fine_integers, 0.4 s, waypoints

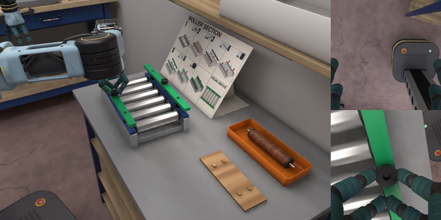R 448 -195 925, 0 0 -100, -85 52 0, 20, tips 19 -17 130, 19 19 131, -19 6 127, -19 -5 127. L 329 290 993, 0 0 -100, 0 -100 0, 112, tips 19 66 131, 19 -66 131, -19 -66 131, -19 66 131. Base. Camera -52 -954 1482, 57 57 -59, 71 -71 0
44781,-19458,92496,-15318,27426,26,2006,1854,-1721,13022,1857,1905,13106,-1857,601,12660,-1857,-515,12673,32935,29038,99336,-31407,0,29,11170,1855,6611,13104,1857,-6611,13102,-1857,-6611,13102,-1857,6614,13101,0,0,0

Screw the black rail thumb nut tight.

45745,-21200,92541,2015,31327,-9,526,1850,-233,12415,1857,-662,11962,-1857,-576,12052,-1857,680,12024,32919,29054,99325,-31415,0,34,11170,1855,6611,13104,1857,-6611,13102,-1857,-6611,13102,-1857,6615,13101,8,12,-2
